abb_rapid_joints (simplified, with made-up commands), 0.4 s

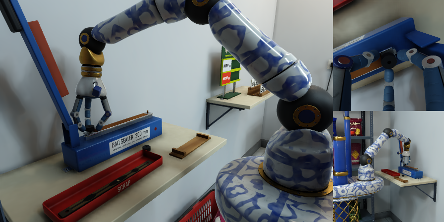R joints -12 39 12 72 1 66 -17, 583 222 961, 0 16 -99, 80 60 10, 34, tips 0 -26 146, 22 13 146, -20 13 145. Torso joints 491. Base. Camera -2 558 1194, 61 -74 -29, -77 -64 -1
MoveAbsJ [-11.8,39.2,12.2,72.2,1.2,66.0,-16.7], v10, fine, tool0;
g_MoveTo 34.2;
Set_thumb [0.0,-25.7,146.2];
Set_index [22.3,12.7,146.2];
Set_middle [-20.2,13.0,145.3];
Set_torso [491.4];
Set_base [0.0,0.0,0.0];

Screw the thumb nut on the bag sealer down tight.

MoveAbsJ [-6.1,40.7,22.1,71.6,-6.0,66.8,-58.1], v100, fine, tool0;
g_MoveTo 36.7;
Set_thumb [0.0,-26.5,146.1];
Set_index [23.7,13.2,146.1];
Set_middle [-22.5,12.8,145.9];
